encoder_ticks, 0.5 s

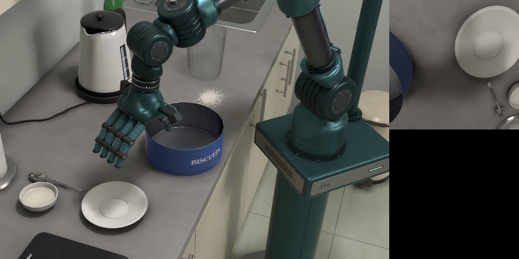R joints 82 21 92 -1 59 -13, 101 -575 137, 2 -13 -99, 37 -92 13, 126, tips 0 -94 132, 35 92 135, 12 93 134, -12 93 134, -35 93 134. Camera 1109 -950 1005, -71 36 -61, 43 90 3
2983,2292,3090,2040,2725,1895,126,0,-94,132,35,92,135,12,93,134,-12,93,134,-35,93,134

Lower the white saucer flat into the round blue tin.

2952,2454,2891,2040,2814,1935,126,0,-95,131,35,93,134,12,94,134,-12,93,134,-35,93,134
